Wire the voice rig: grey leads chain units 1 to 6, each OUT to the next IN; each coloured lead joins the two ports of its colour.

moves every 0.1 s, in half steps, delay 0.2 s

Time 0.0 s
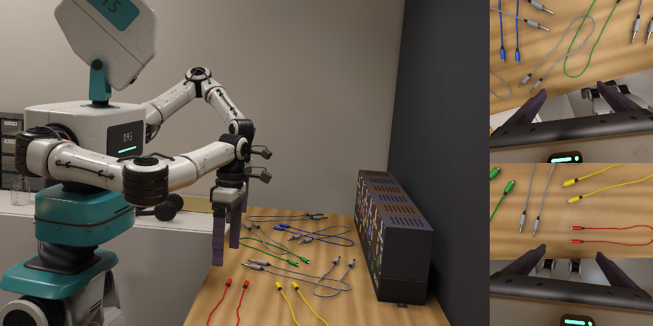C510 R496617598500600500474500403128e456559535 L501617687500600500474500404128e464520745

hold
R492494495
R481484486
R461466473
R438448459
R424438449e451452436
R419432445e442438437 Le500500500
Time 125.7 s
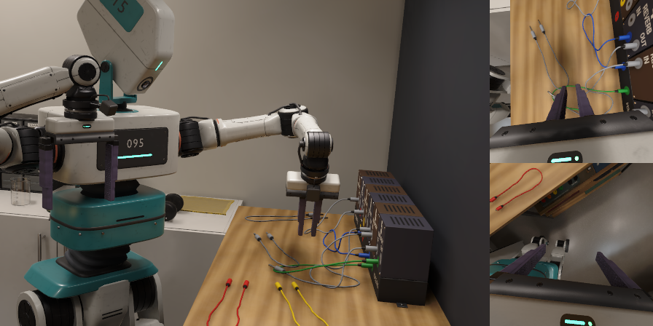C510 R420575546500600500429500430128e361536510 L544609625495593536599500512022e538540675

L447516482497420499500
L454516485497428499500
L468510487499448498500
L480506491500468500500
L491504497500486500500
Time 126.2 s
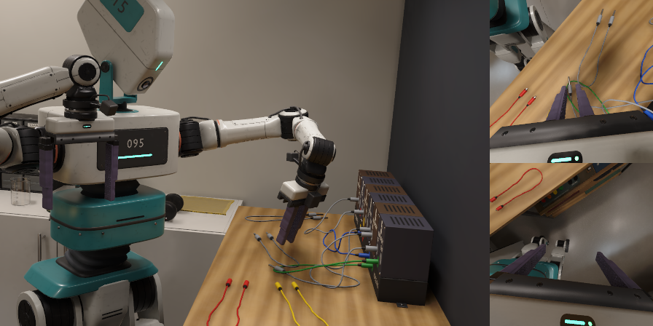C510 R420575546500600500429500430128e361536510 L531613621475594524569500573022e538542679

hold
L500500500
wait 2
L500512500493506493495
L502528499486512485500
L504546499479516478500
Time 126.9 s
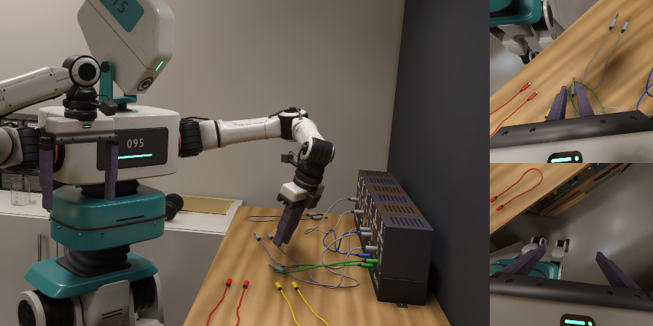C510 R420575546500600500429500430128e361536510 L530614620475594522565500576022e538543681

L505558497475518473500
L502558496479516478500
L501552497485510488500
L502538499
L500524500499502498500
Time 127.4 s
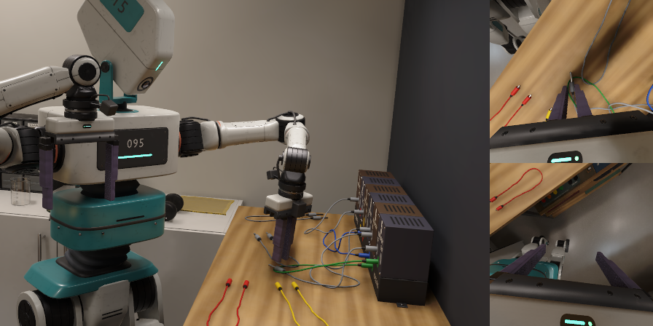C510 R420575546500600500429500430128e361536510 L531627620496600505575500566017e537548690

L500512500
hold
hold
hold
hold
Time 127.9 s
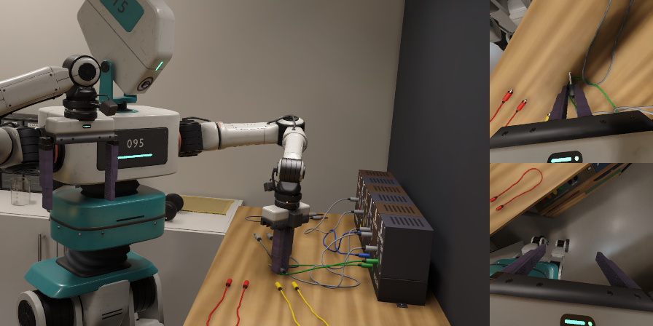C510 R420575546500600500429500430128e361536510 L531632620497600504576500565017e537549690

L500498500500500500483
hold
L500500500
hold
hold
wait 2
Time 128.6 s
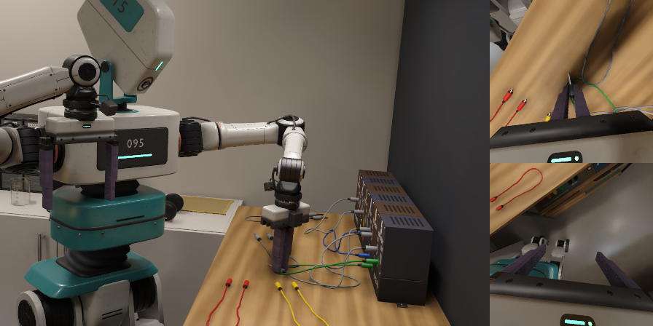C510 R420575546500600500429500430128e361536510 L531632620497600504576500565012e537549690

hold
L506484501500510500500e498488501
L515464505500524500500
L529434505500546500500
L540414500501568502500
L547420488500580500500
L550438474500588500500
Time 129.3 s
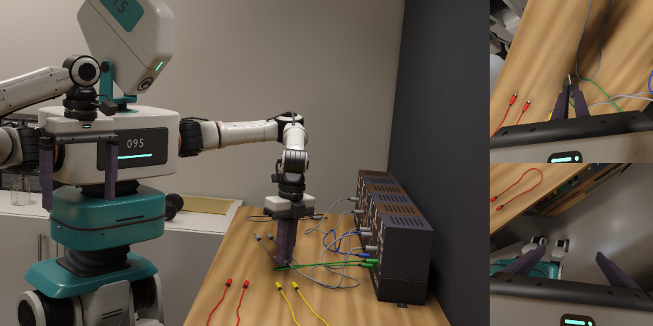C510 R420575546500600500429500430128e361536510 L536621620498600504590500543012e536545692

L550456463502590499500e508476457
L549468454502590499500e509480451
L550476448499592498500e508484450
L549482447499592498500
L549482447499590498500
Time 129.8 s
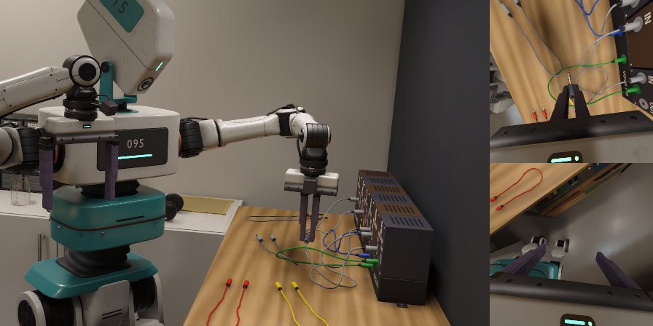C510 R420575546500600500429500430128e361536510 L549607611502600505592501461012e538540681

L549482447500590500500
L550484446500590500500
L552490447499590498500
L555508452499582498500
L556524461499568498500
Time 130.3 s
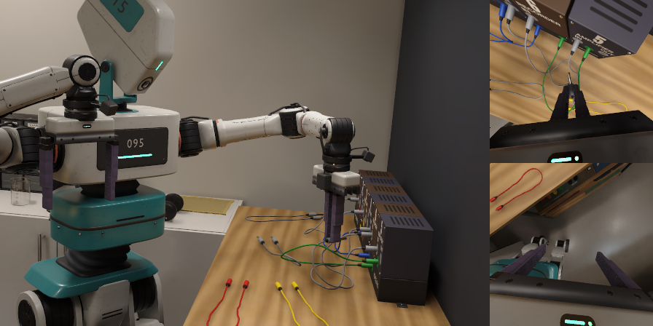C510 R420575546500600500429500430128e361536510 L563602596504600502531501405012e538540665

L542532477499540498500
L525530491499514498500
L511518498
hold
hold
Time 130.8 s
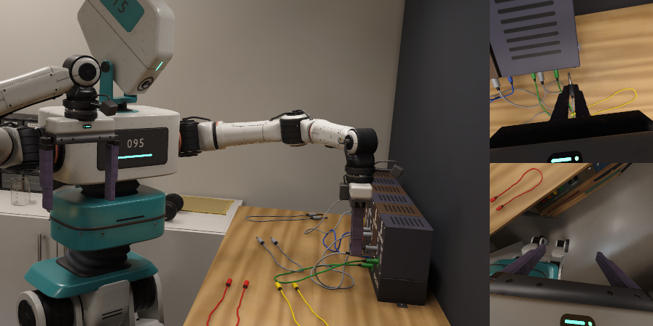C510 R420575546500600500429500430128e361536510 L573608589505600499490500401012e538544657

hold
hold
L507502500
L514502500500502500500
L518502498
L519500497
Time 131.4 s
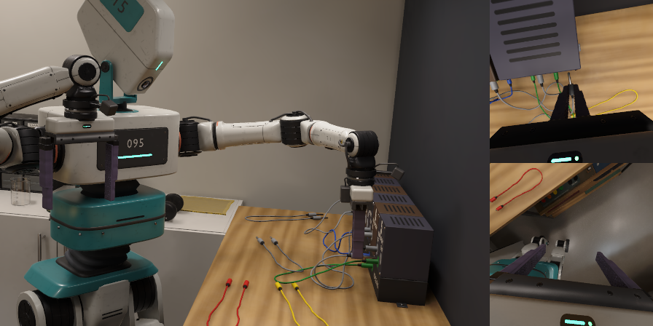C510 R420575546500600500429500430128e361536510 L575609589505600499490500401012e538544657

L522500497
L527500497
L531500496
L537500498
L538500497
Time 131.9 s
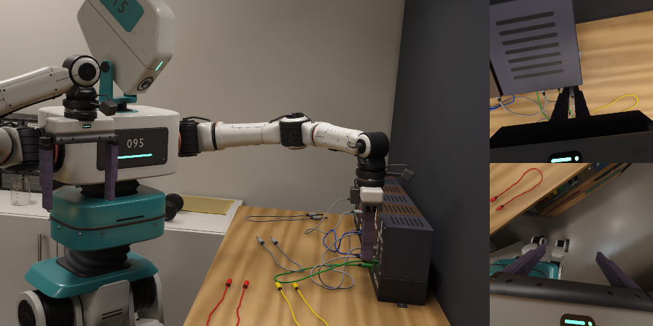C510 R420575546500600500429500430128e361536510 L580609588504600500489500401012e537545651

L547502496
L541502497
hold
hold
L513500498499500496500
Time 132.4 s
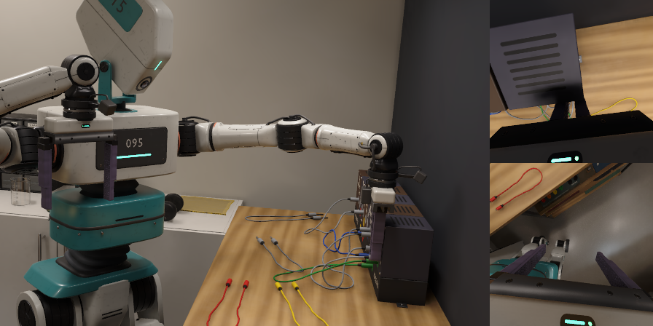C510 R420575546500600500429500430128e361536510 L584609588501600500489500401012e536546645

L503500501499500498500
L500500500
L500500500500500500500
hold
hold
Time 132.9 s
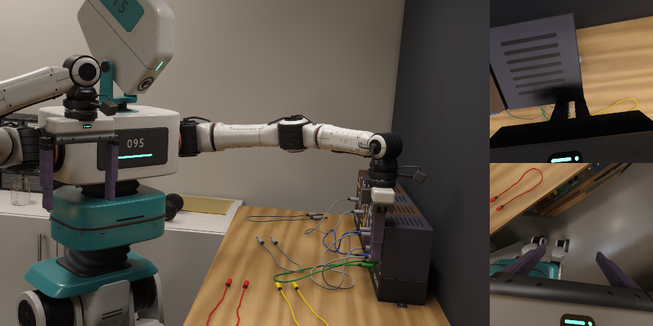C510 R420575546500600500429500430128e361536510 L584609588502600500489500401012e536545646

L501500502500500500510
L500500500500500500507
hold
hold
hold
L500500500
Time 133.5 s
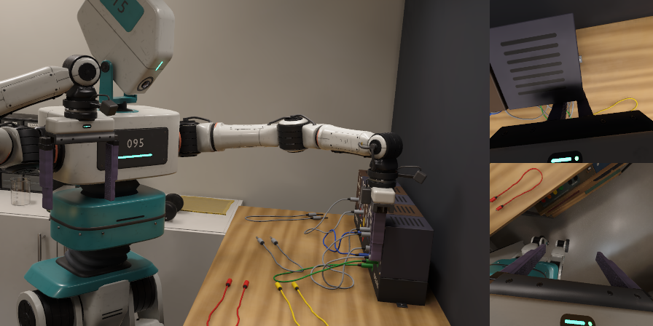C510 R420575546500600500429500430128e361536510 L584609588501600500489500401019e536545646

hold
L494500502499500496500
L487500502497498492500
L489498502
hold
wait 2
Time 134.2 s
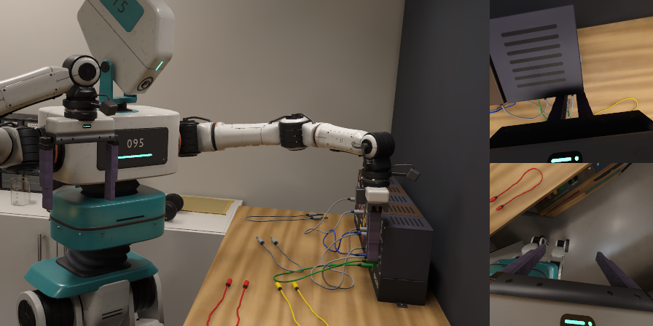C510 R420575546500600500429500430128e361536510 L582609588505600499490500401019e538545651

L498502501500500500480
hold
L500500500
hold
hold
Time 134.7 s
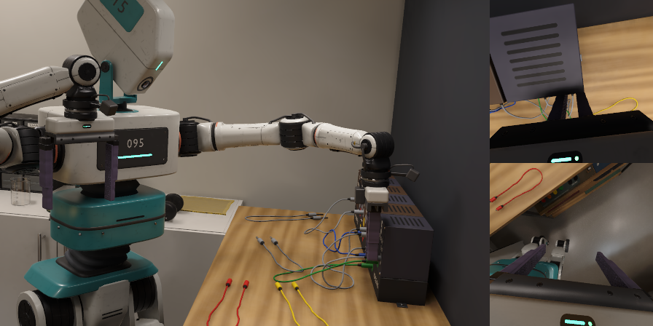C510 R420575546500600500429500430128e361536510 L582609588505600499490500401014e538545651

hold
L503500501
L512500500
L522500497
L532500498501500497500
L541500497
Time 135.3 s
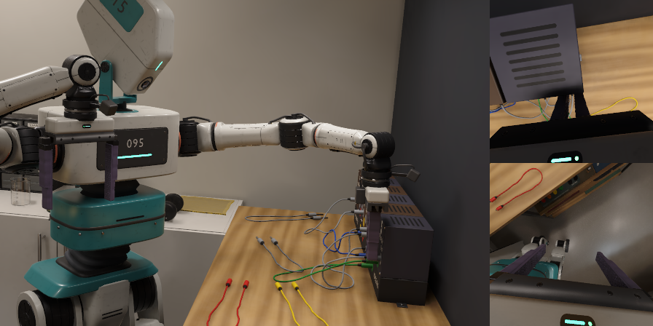C510 R420575546500600500429500430128e361536510 L582609588504600500489500401012e537545649

L541500497
L534500497
hold
hold
L514500500
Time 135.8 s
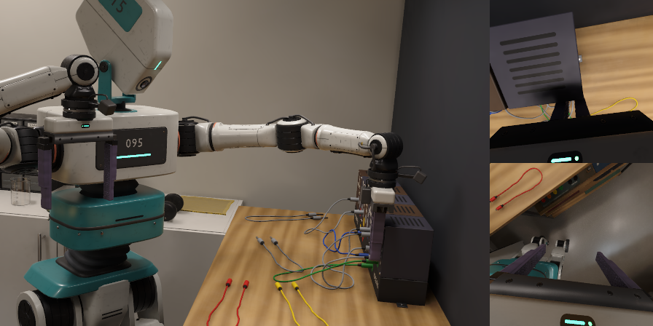C510 R420575547500600500429500430128e361536510 L584609588501600501489501401012e536546645

L498500501
L497500502e505486530
L497498502
hold
hold
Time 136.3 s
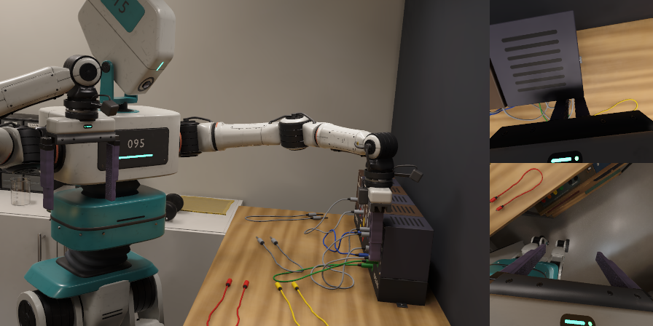C510 R420575546500600500429500430128e361536510 L584609588505600499489500401012e537544650

L497498502500500500510
hold
hold
hold
L499500498
L490490499
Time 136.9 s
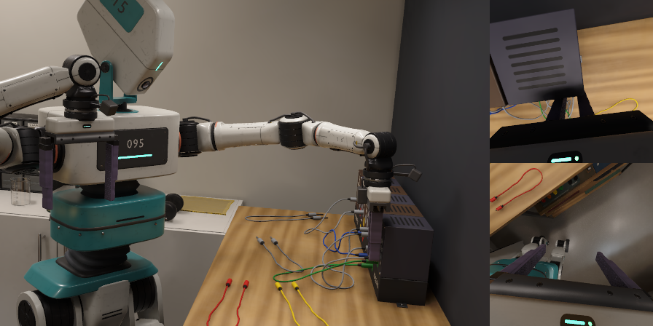C510 R420575546500600500429500430128e361536510 L583609588505600499489500401022e537544650

L475476502500498500500
L447462506501488497500
L421456506499478496500
L403474506500460493500
L392498506502442489500
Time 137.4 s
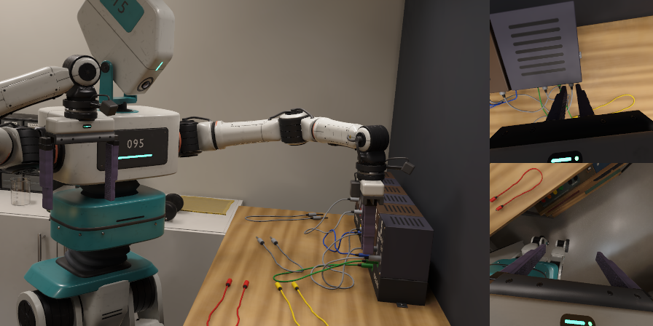C510 R420575546500600500429500430128e361536510 L575603589507600500495500400022e538539658

L389516505504432488500
L389524505505426490500
L389528505507424488500
L389530505508426490500e489486447
L391530504509426492500
